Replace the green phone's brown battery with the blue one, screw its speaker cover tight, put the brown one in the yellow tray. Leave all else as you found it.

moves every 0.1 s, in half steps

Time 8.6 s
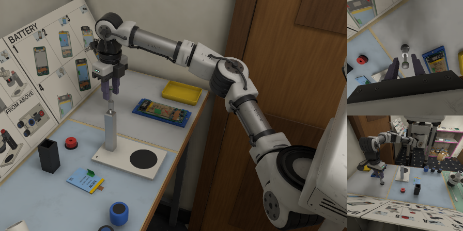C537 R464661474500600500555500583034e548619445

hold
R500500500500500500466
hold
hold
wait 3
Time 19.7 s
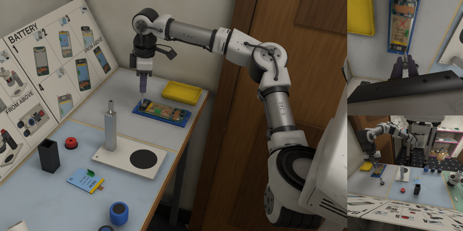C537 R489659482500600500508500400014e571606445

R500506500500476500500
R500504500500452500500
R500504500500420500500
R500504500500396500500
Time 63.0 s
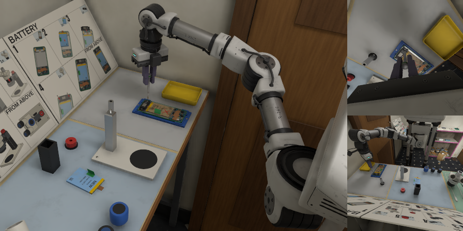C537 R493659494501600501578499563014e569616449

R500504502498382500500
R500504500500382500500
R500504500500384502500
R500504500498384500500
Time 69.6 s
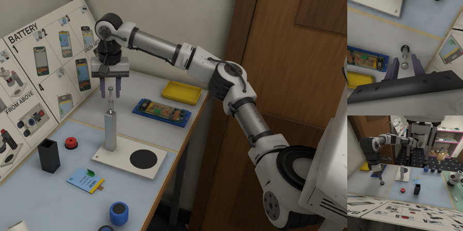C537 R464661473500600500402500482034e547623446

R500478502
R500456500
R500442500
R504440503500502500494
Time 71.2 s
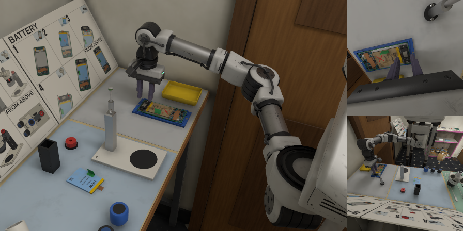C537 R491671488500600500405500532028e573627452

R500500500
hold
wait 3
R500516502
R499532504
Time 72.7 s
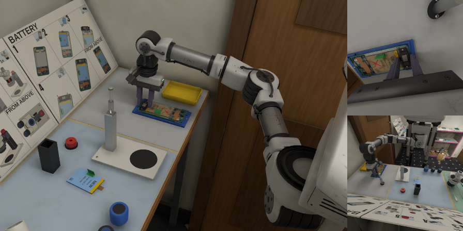C537 R491678489499600500405499532028e574630453

hold
hold
hold
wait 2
R498496500
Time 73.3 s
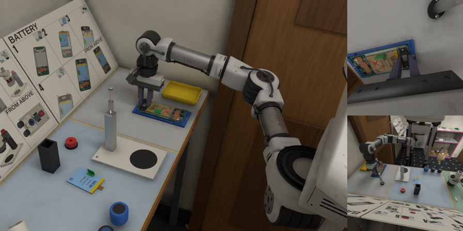C537 R491678489499600500405499532019e574630453

R498492500
R500492500
hold
hold
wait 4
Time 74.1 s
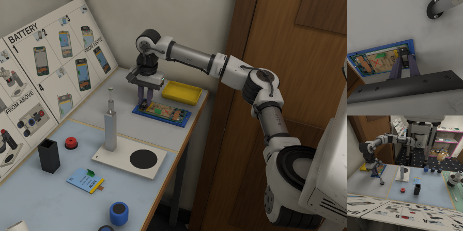C537 R491677489499600500405499532019e574629453

R494494501500504500500
R484488504500512500500
R461486511500526500500
R440492518500542500500
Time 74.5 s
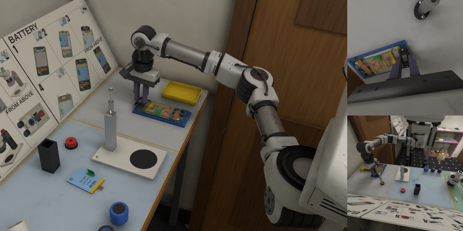C537 R485675490499600500411500545019e569628452

R424504522500554500500
R422516524502556500500
R444524517502544500500
R471528510502528500500
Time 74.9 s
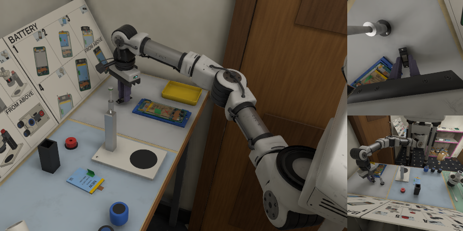C537 R472678494500600500431500573019e550630449

R491524505502514502500
R496518501
R500512500
hold
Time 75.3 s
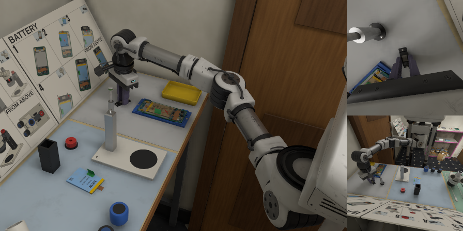C537 R471681494499600501434499575019e549632449

hold
R500502500500500500510
hold
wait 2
R500496500
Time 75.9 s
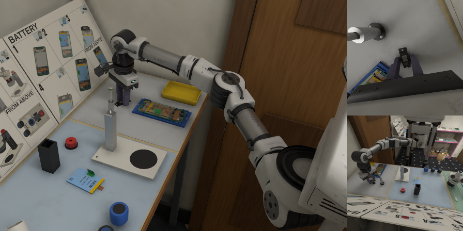C537 R471682494499600501434499575029e549632449

R502482500500504498500
R506462497498512498488
R521440489494536497500
R542428481489560493500
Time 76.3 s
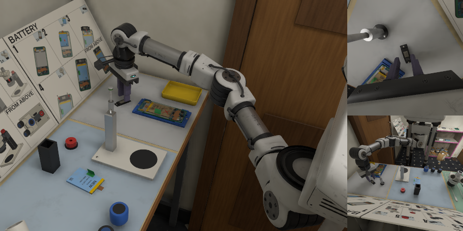C537 R473674493501600499444502583028e549628448

R574438466485578494500
R601460453481588494500
R610490450479588497500
R603510453482578500500
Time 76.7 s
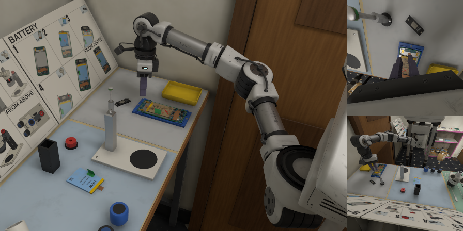C537 R492665485499599486501514599017e571624452

R574522464486560502500e606522507
R543524476488540502500
R517518488492520501500
hold
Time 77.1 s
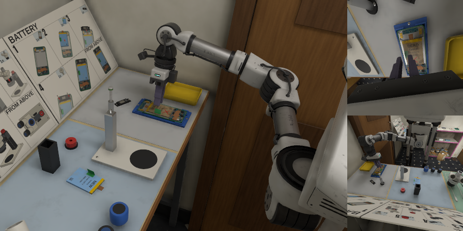C537 R502670479493598480532521592017e587627452

R502502500
hold
hold
hold
hold
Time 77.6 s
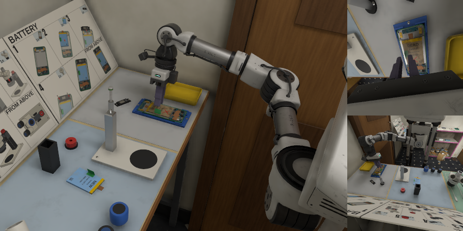C537 R503670479493598480532522592017e587628452

R502510498
R502522498
R501526496
R499524496
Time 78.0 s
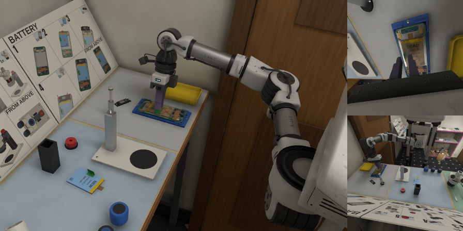C537 R503674479493598480532522592017e588629453

R499520496
R498518496
R498512498
hold
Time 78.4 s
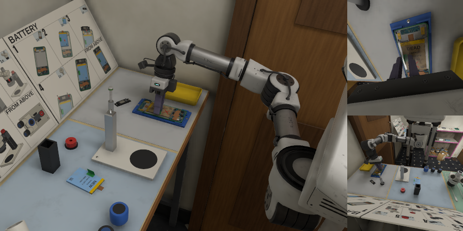C537 R503677478493598480532522592017e588631453

hold
R500500500502500500483
hold
hold
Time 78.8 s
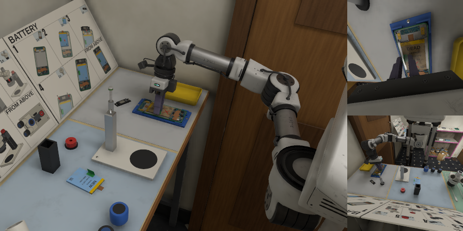C537 R503677478493598481532521593011e588631453

hold
hold
hold
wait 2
R500488500
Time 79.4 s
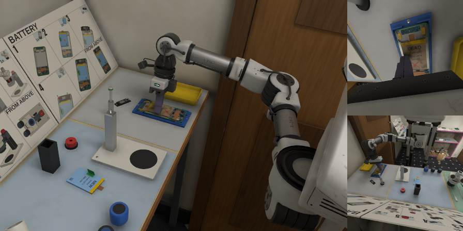C537 R502677478493598480532521592000e588631453

R498476496
R487476479
R472484457
R455496431
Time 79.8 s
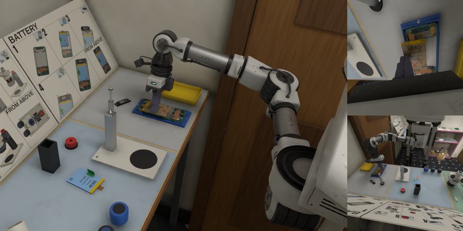C537 R497673470493598481532521593000e586628453

R447506416
R457520431
R472530455
R487530479
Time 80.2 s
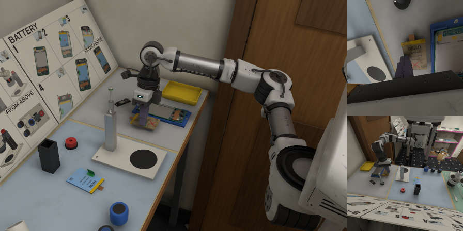C537 R490678459493598481532520593000e583629453

R495520493
R500510500
hold
hold
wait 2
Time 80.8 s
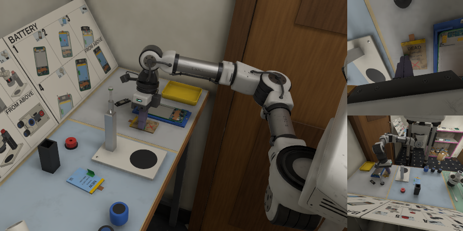C537 R490679459493598481532521593000e582631453

R500500500500500500517
hold
hold
hold
hold
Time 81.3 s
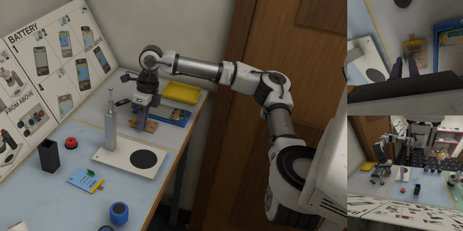C537 R490680459493598481532521593017e582631453

hold
R500498502
R501484504
R501466504500496500500
R494448501500474500500
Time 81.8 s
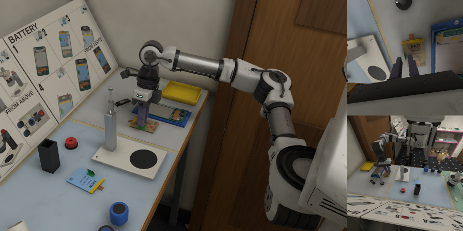C537 R490675460494598480529521593017e582629453

R481438492500448500500
R459436481500422500500
R438442470500402500500e397460483
R417462462500396500500e378464473
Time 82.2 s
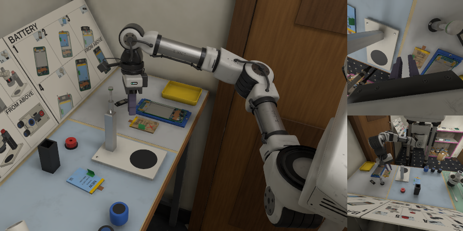C537 R480662455506598480470521593017e567623451

R404482456500396500500e368478464
R397498453500396500500e367482453
R399500450502396500500e376484443
R418500440502394500500
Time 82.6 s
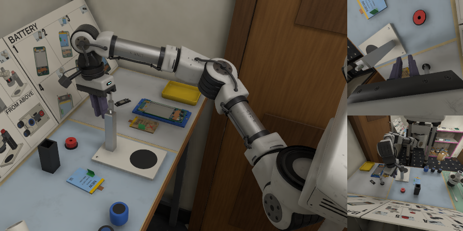C537 R459661445519598490414521547017e539619442

R442500425500392500500
R478500410500392500500
R505502397500394502500
R522506392500394502500
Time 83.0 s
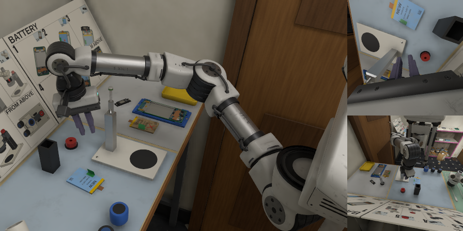C537 R455661425520598506406521472017e531618436

R527514396500396500500
R523532414500400500500e510488503
R516548433498410498500e510490503
R511548458498434498500
